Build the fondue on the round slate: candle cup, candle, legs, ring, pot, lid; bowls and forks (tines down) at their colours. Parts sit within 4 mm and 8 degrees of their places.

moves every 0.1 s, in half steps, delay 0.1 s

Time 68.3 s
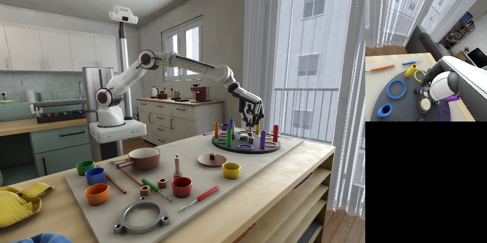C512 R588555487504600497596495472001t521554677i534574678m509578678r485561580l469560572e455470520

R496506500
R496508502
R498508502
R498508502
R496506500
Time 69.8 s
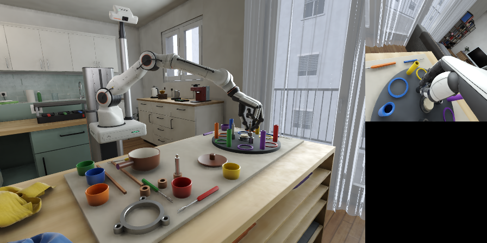C512 R588560487504600497596496472004t520552677i534575679m509579678r485561580l469560572e456471520

R498462500t500497500i500503500m500503500
R496450500t501492500i500512500m500508500r500497504l501497503
R496450500t501488500i500517501m500512500r501496505l500498504
R494450498t501487500i499517500m500514500r500498509l501497508
R488452491500502500500t500492500r500499506l501499505
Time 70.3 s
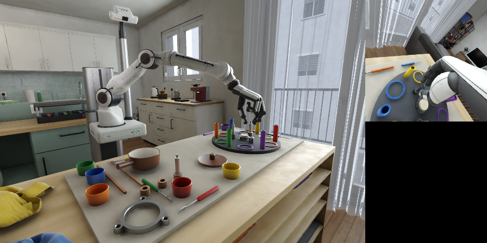C512 R588550487504600497596495472028t521542677i534591679m509590678r486557584l469557576e454469520

R468468468500506500500
R445484443502508500500r500500503l501500502
R428494424502510500500r500500503l500500502
R418496414502514500500r500500503l500500502
R416498413500516502500r500500503l500500502
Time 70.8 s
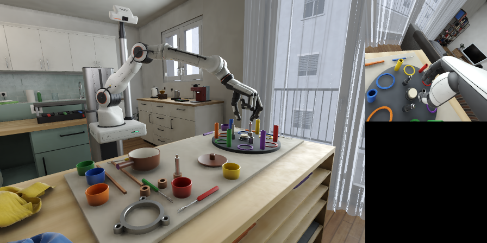C512 R576545473504600497594495465040t521536677i533597679m509597678r486557591l469556582e447461517

R415500409500516502500l501500502
R417500411500518502500
R419500412500520502500l501499501
R418500414502520502500
R415502411502520504500
